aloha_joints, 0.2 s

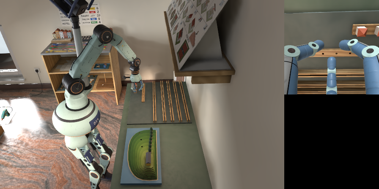R joints -52 35 110 -7 33 -16, 289 372 921, 0 -1 -100, 28 96 -1, 33, tips 0 -24 147, 21 12 147, -21 12 147. Torso joints 320. Base. Camera 821 -1022 1909, -27 77 -57, 95 29 -6
[-0.905, 0.606, 1.918, -0.119, 0.581, -0.284, 0.23, 0.000, -0.024, 0.147, 0.021, 0.012, 0.147, -0.021, 0.012, 0.147, 0.320, 0.000, 0.000, 0.000]

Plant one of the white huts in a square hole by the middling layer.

[-0.978, 0.663, 1.860, -0.110, 0.581, -0.240, 0.23, 0.000, -0.025, 0.147, 0.021, 0.013, 0.147, -0.021, 0.013, 0.147, 0.320, 0.000, 0.000, 0.000]
